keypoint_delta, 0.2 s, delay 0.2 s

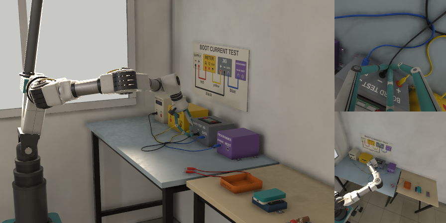R 115 646 2315, 33 93 16, -43 0 90, 1, tips 0 -13 198, 5 -1 201, -1 1 200. Base. Camera 695, 0 22 97, 100 0 0

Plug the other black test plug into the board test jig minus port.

R507499502515499472487498531t500520493i468485483m529484484 B500500500
